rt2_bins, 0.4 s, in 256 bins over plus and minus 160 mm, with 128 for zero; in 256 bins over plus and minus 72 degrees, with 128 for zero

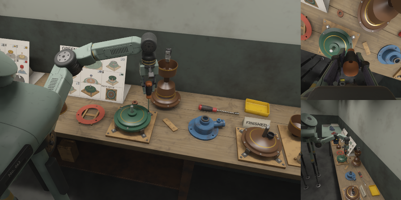R 668 -324 228, 0 0 -100, 36 -93 0, 30. Base. Camera -224 -529 934, 74 16 -65, 22 -98 1

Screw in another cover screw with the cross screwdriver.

0 126 129 128 128 128 219 209 128 128 128
